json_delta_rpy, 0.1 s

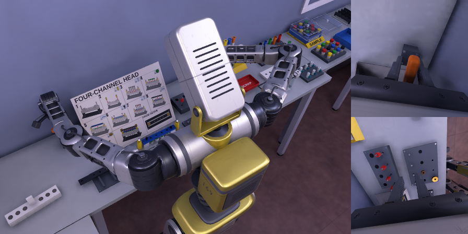R 407 -289 172, 0 0 -100, -100 -3 0, 27. L 594 352 76, 0 0 -100, 100 3 0, 34. Base. Camera -383 428 1216, 54 -37 -76, -53 -84 3

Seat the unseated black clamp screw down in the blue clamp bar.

{"left": {"grip": 0.00}}
